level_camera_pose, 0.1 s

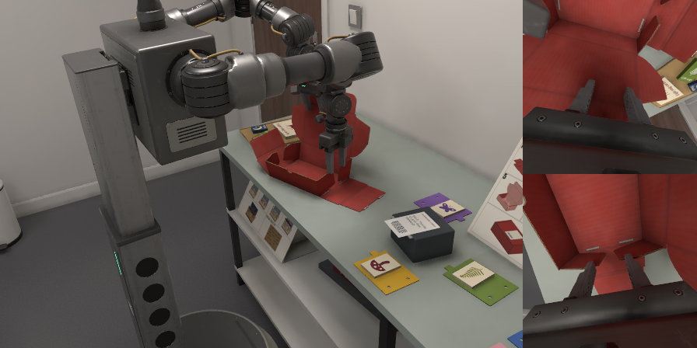R 175 727 1330, -1 100 -1, 72 1 70, 50. L 132 605 1518, 21 96 21, -70 0 71, 50. Base. Camera 809, -4 48 87, 100 8 0
R544682583499600499572501570050 L533651629521596521430500571050 B500500500

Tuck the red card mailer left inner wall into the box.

R544685583500600499572501570038 L533652630521596521430500571050
